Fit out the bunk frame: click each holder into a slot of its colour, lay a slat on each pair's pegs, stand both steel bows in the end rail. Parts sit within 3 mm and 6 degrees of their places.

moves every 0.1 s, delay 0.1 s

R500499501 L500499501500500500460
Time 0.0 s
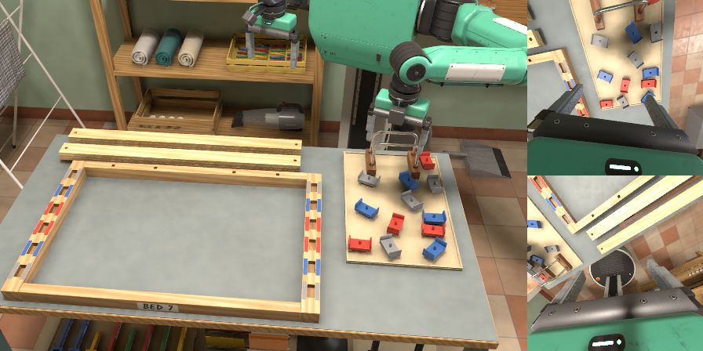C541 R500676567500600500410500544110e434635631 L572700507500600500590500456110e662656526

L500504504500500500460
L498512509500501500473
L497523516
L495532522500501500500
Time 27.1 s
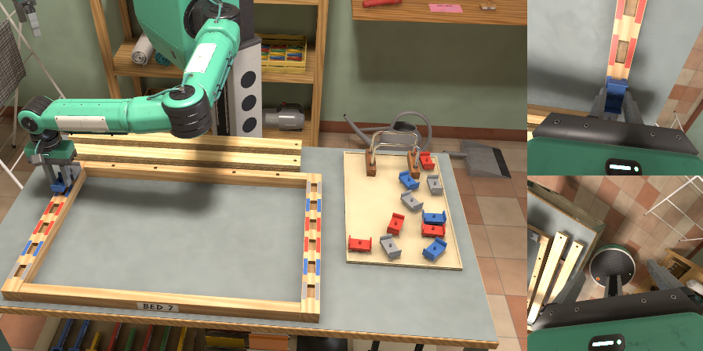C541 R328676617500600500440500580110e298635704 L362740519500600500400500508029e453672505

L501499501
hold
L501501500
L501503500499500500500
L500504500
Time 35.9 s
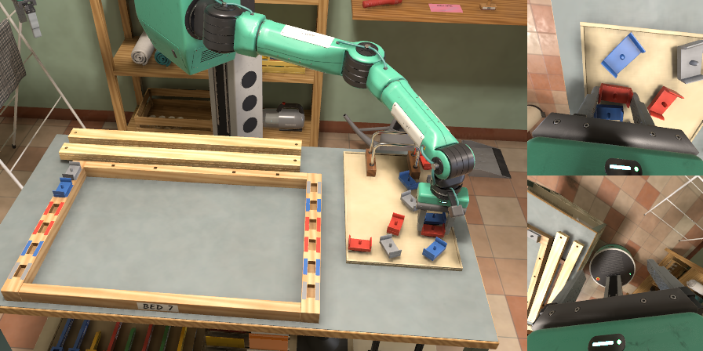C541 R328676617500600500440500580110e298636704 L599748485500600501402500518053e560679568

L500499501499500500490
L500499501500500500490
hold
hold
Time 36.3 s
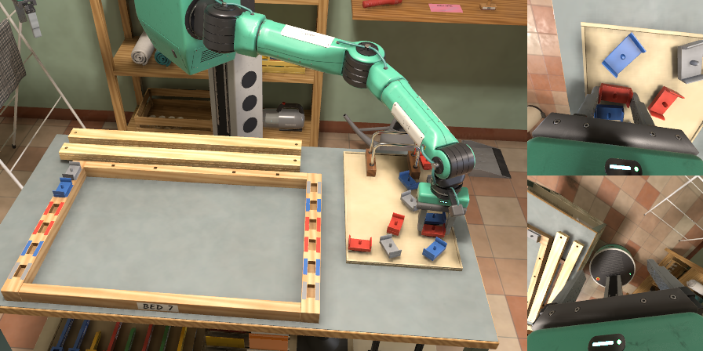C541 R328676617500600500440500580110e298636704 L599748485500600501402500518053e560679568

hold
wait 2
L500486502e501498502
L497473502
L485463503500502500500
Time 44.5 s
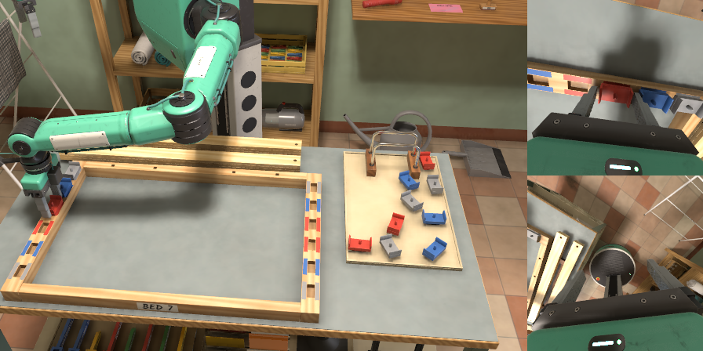C541 R328676617500600500440500580110e298636704 L360744502501600500509500600059e453676506

L501496501
L501484501
L506473500
L525475498
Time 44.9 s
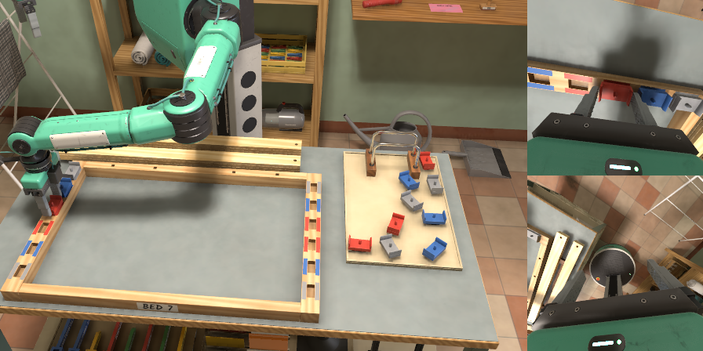C541 R328676617500600500440500580110e298636704 L361742502501600500509500600059e453675506

L544484495
L555492492
L558497491500501500500
L558500492
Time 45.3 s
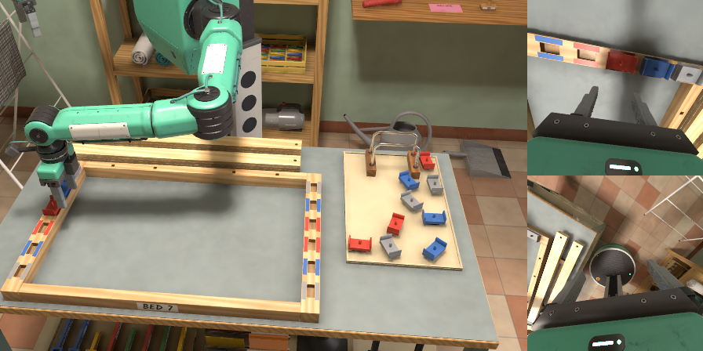C541 R328676617500600500440500580110e298636704 L379734499500600500509500600059e475672505

L558500492501501499485
L558499493
L557499493
L558499492
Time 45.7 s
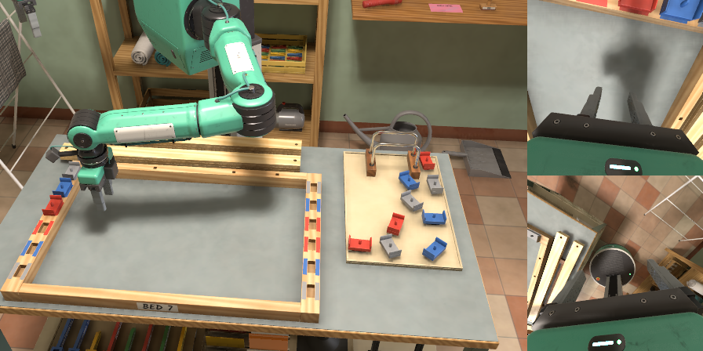C541 R328676617500600500440500580110e298636704 L400734496501600500510499599044e492672508

L557499492
L557499492500501500500
L557499492
L557498492
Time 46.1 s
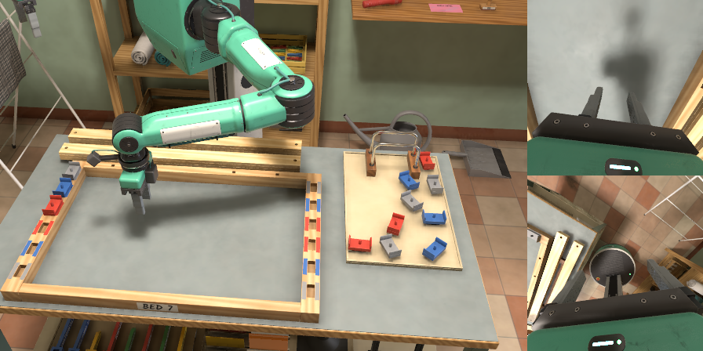C541 R328676617500600500440500580110e298636704 L427734492500600501511499599044e519671519

L558498493
L558499493e538498529
L557499492e536500530
L557499492e533501530
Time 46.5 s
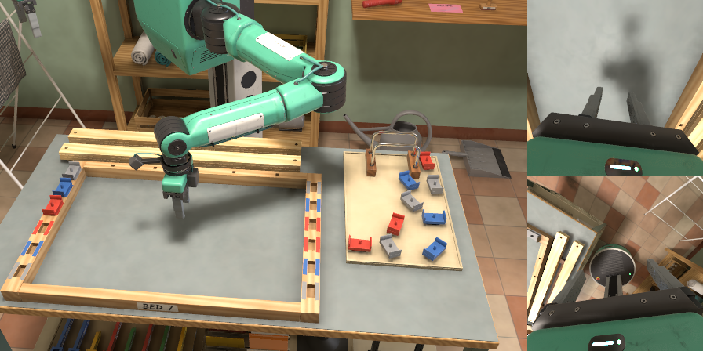C541 R328676617500600500440500580110e298636704 L449734489500600501511499599044e532670529

L557499492499501500500e529500530
L558499492e527499531
L557499492e523500529
L558499493
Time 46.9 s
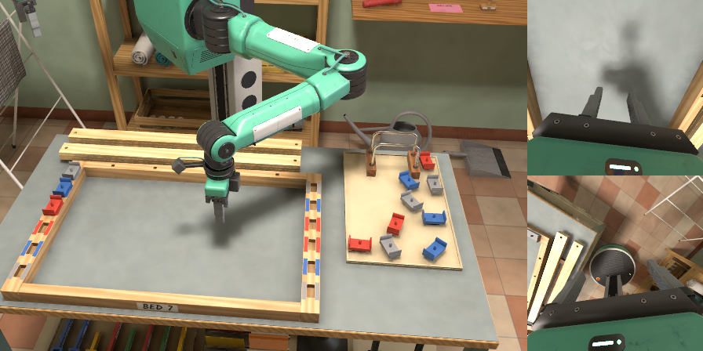C541 R328676617500600500440500580110e298636704 L473734485500600500512500599044e546670543

L557499492
L557498492500501499500
L557499493e513501522
L557499493e511503520
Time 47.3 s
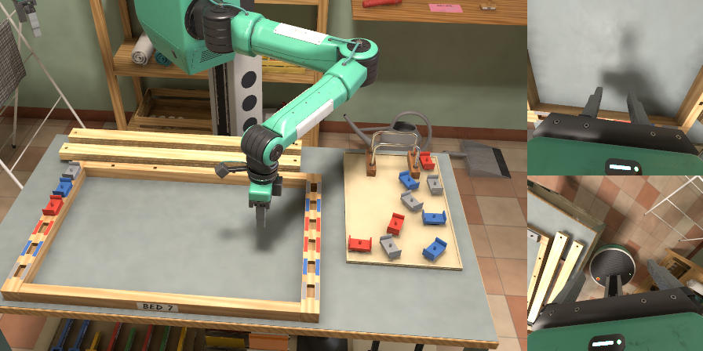C541 R328676617500600500440500580110e298636704 L500734481501600501513499599044e555670557

L557499492e509501518
L557498492e507498515
L557498492e506500513
L557499492500501500500e504501509
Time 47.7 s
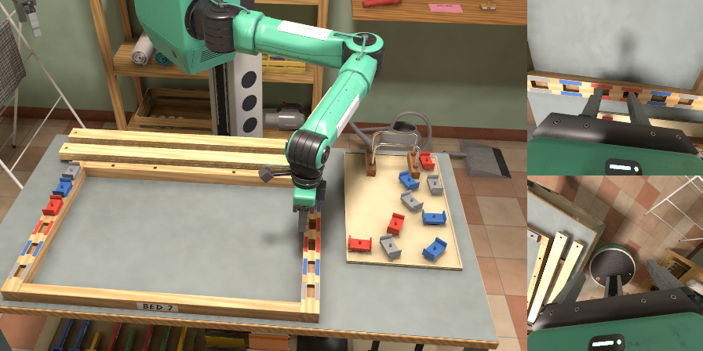C541 R328676617500600500440500580110e298636704 L521734478500600501513499599044e558670563

L556501492e502501505
L552505493e501502502
L545509495e501502499
L528513497e498504498
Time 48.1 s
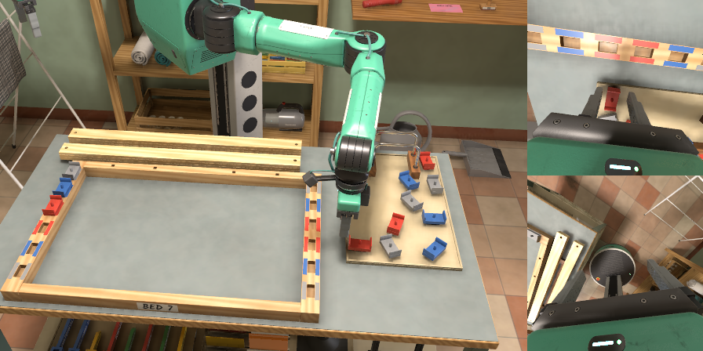C541 R328676617500600500440500580110e298636704 L545735475500600501514499599044e559671566

L513514499
L503508500
hold
hold
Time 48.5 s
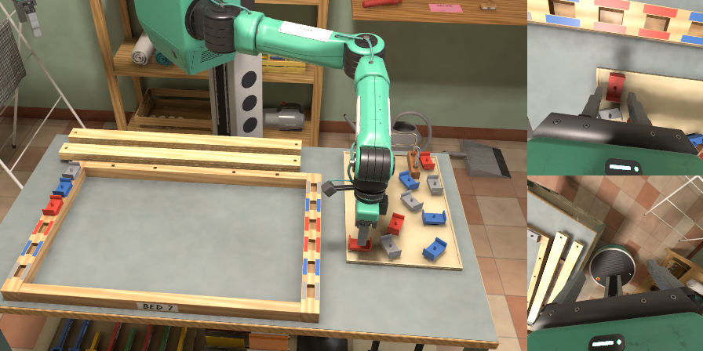C541 R328676617500600500440500580110e298636704 L553741473500600501514499599044e559672565

hold
L500509501
L500518501
L500520501
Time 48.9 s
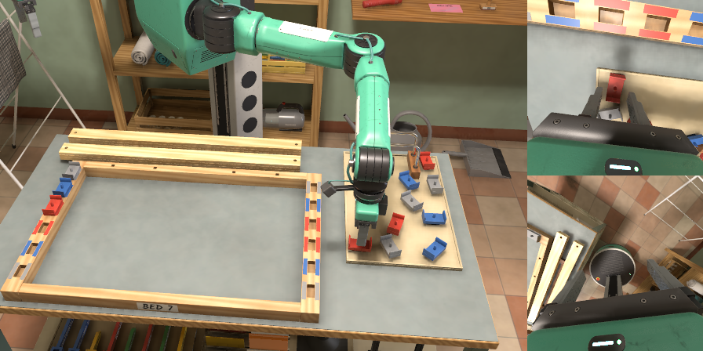C541 R328676617500600500440500580110e298636704 L553742474500600501514499599044e559672565

L500516501
L500509502
hold
hold
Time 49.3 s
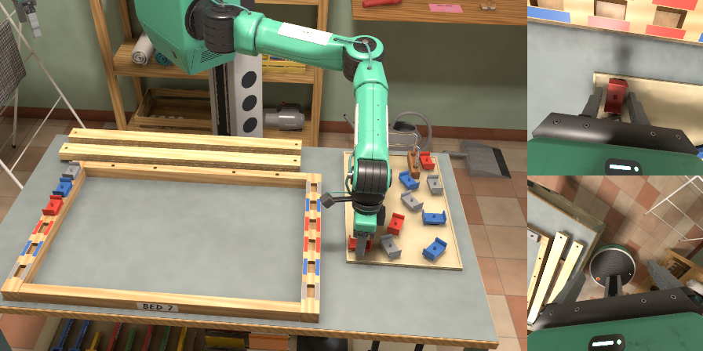C541 R328676617500600500440500580110e298636704 L553749474500600501514499599044e558673564

L500498501499501500460
L500498501500501500460
L500499501500500500460
L500499501500500500490
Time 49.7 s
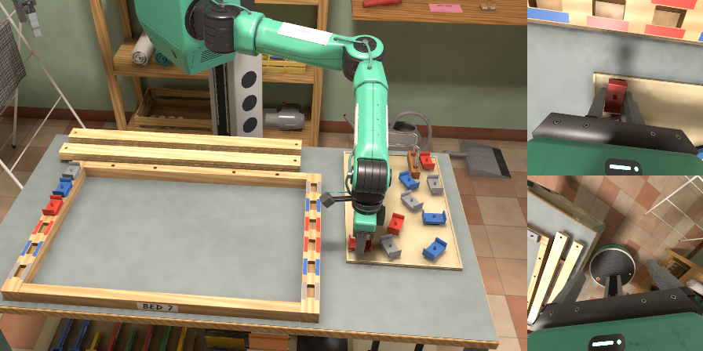C541 R328676617500600500440500580110e298636704 L553749474500600501515499599029e558673564

L500499501500500500490
L500499501500500500490e500505501
Le500505501
hold
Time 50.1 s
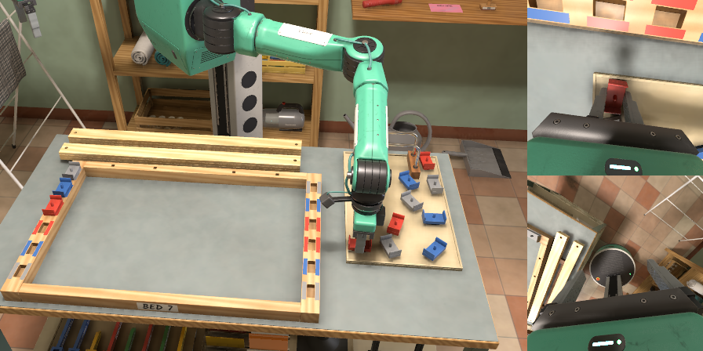C541 R328677617500600500440500580110e298636704 L552749473501600501515499599029e558674564

hold
hold
hold
L500487501
L498473501500499500500
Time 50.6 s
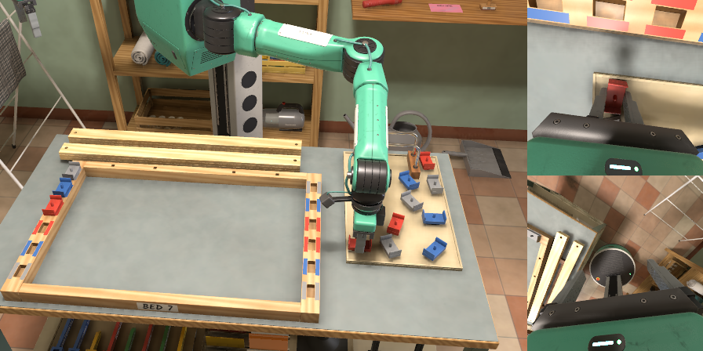C541 R328676617500600500440500580110e298636704 L553749474501600501515499599029e558674564

L489461503500497500500
L477458504500494500500e502492502
L462469504500491500500
L451484504500488500500
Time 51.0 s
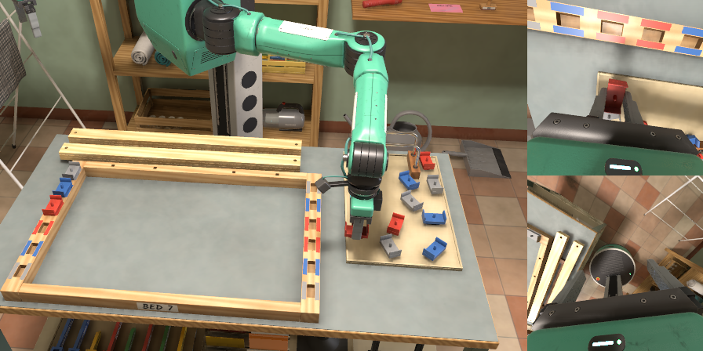C541 R328676617500600500440500580110e298636704 L548736474501600501510499599029e559671566

L445495504500487500500
L443497504500486500500e494501487
L443499505500486501500e492504483
L444499505500486501500e491503482
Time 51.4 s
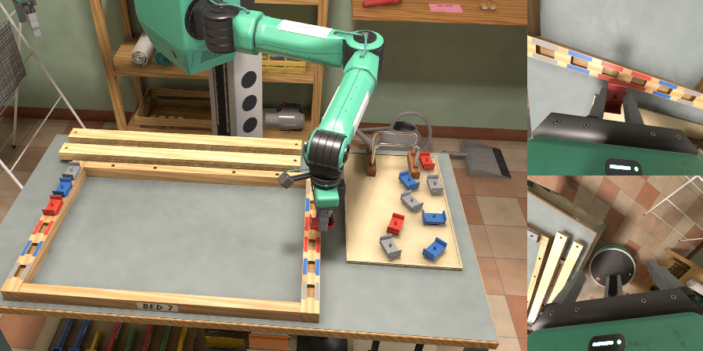C541 R328676617500600500440500580110e298636704 L526732475501600500492500600029e557669562

L444499506500486501500e488500478
L444499505500487500500e487499477
L443499505500487500500e484502473
L443498505500486500500
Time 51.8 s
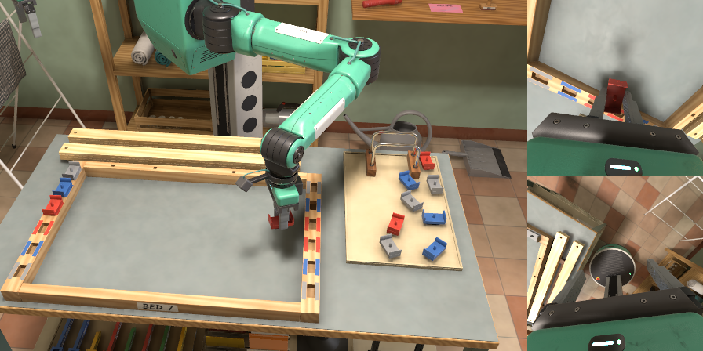C541 R328676617500600500440500580110e298636704 L499732476501600500470500595029e551670551

L444498505500486501500
L444499505500486501500
L444499505500486500500
L444498505500486500500
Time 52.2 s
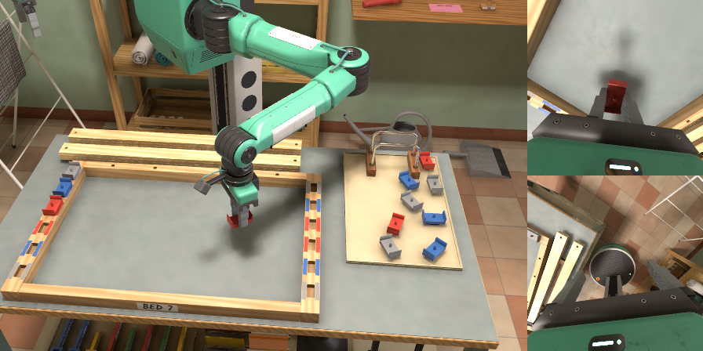C541 R328676617500600500440500580110e298636704 L475732478501600501451500587029e542670539

L444498505500486500500
L444499505500486500500
L444499505499486500500
L443498505499487501500
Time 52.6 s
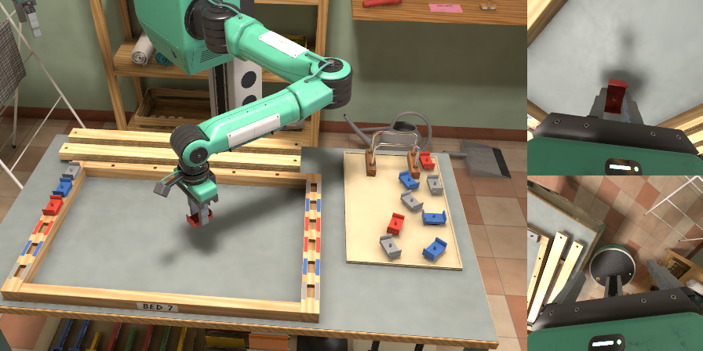C541 R328676617500600500440500580110e298636704 L451732479501600501434500576029e528670526

L444498505500487501500
L444499505500486500500
L444499505500486500500e455501475
L444498505499486500500e452501477
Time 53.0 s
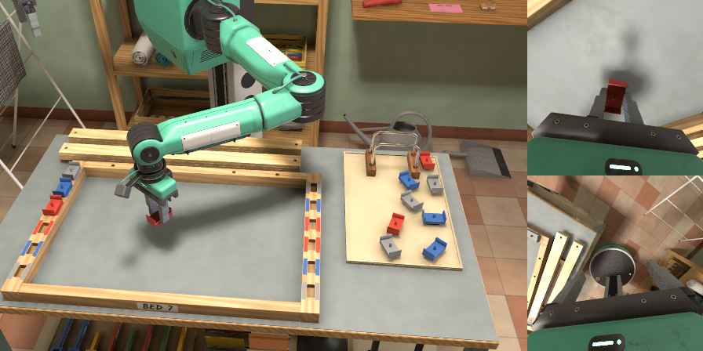C541 R328676617500600500440500580110e298636704 L430732480501600501422500563029e515672517

L444498505499486501500e451500480
L444499505500487501500e448501482
L444498505500487500500
L444498505499486500500
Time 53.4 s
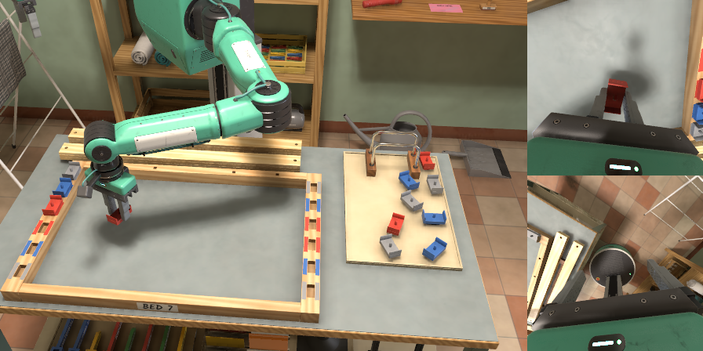C541 R328676617500600500440500580110e298636704 L403732482501600501410500544029e490672507

L444498505499486500500
L445499505500487501500
L445499505500487501500
L446501505499487500500
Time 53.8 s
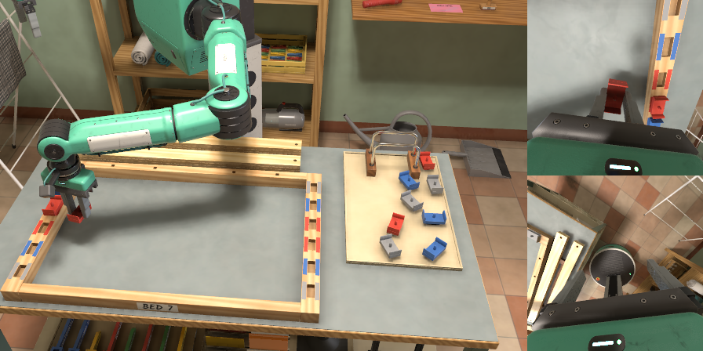C541 R328676617500600500440500580110e298636704 L382732483501600501404501528029e473672505

L451508505499488500500
L459515505500490500500
L475518503500494501500
L490516501499497501500
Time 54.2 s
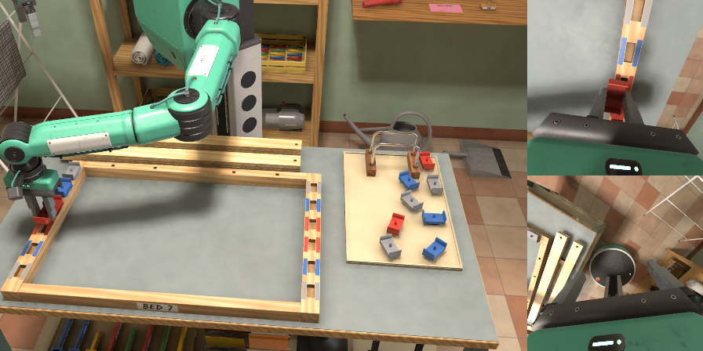C541 R328676617500600500440500580110e298636704 L361736485501600501401501511029e452675506

L500510501
Le496499500
L501499501
hold
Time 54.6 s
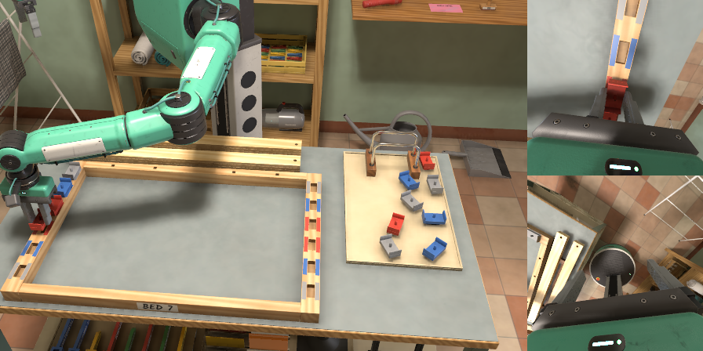C541 R328676617500600500440500580110e298636704 L359741485500600500400500508029e450676506

hold
L501500501
L500502501
L500504501
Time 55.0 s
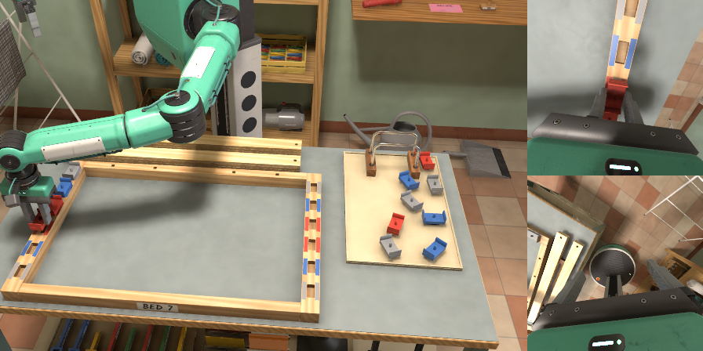C541 R328676617500600500440500580110e299636704 L359740485500600500400500508029e450676506

L500506501
L501507501
L501509501
L500514501
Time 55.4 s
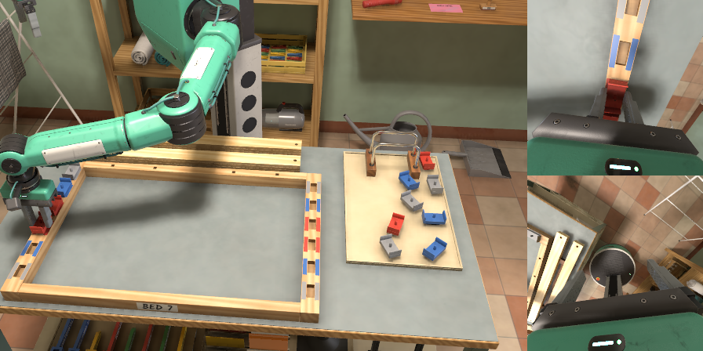C541 R328676617500600500440500580110e298636704 L359743485500600500400500508029e449677506

L500519501
L500518501
L500514501500500500500
L500506501
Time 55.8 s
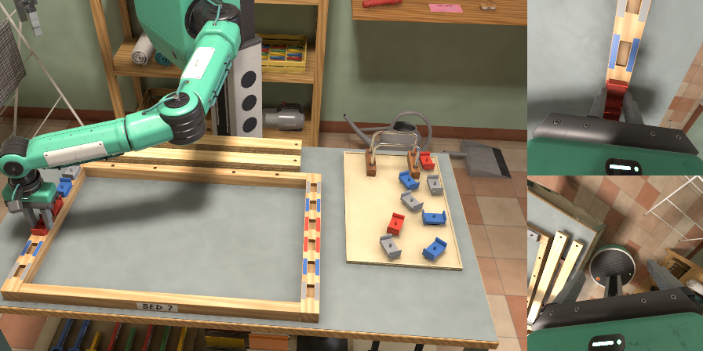C541 R329676617500600499440500580110e298636704 L359745485500600499400500508029e449678506

L500499501
L500497501
hold
hold
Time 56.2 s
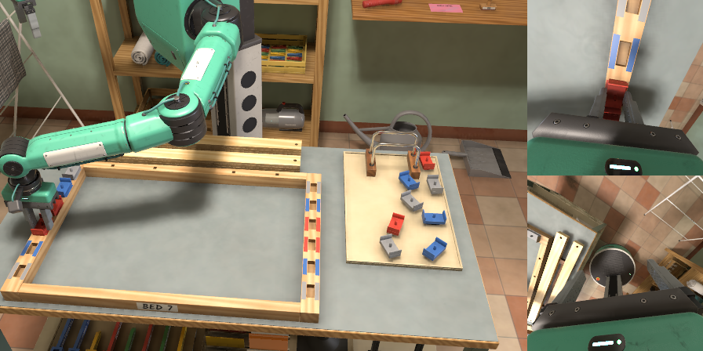C541 R328677616500600500440500580110e298636704 L359745485500600499400500508029e449678506

L500497501
L500497501500500500513
hold
hold
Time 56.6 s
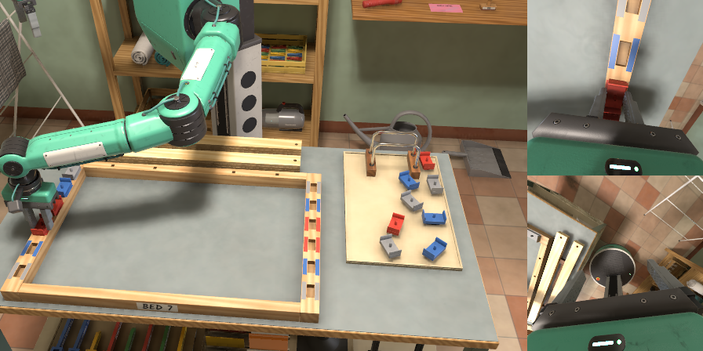C541 R328676617500600500440500580110e299636704 L359745485500600499400500508042e449678506

hold
L501497501
L502486501
L505475501500501500500
L522473502500504500500
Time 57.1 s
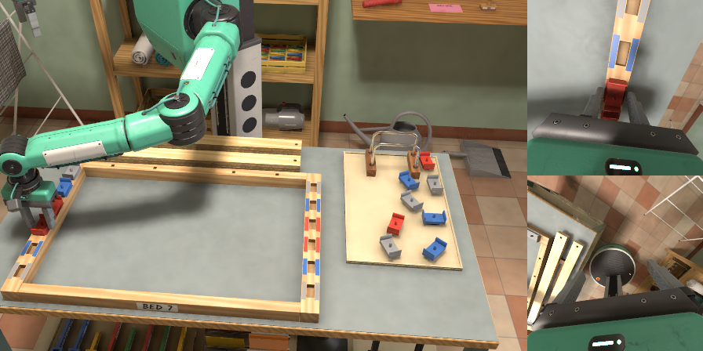C541 R328676617500600500440500580110e299636704 L359743485500600500400500508042e449677506

L541480503500507500500
L554489503500509500500
L558495503500511500500
L559499503500511500500e554495502
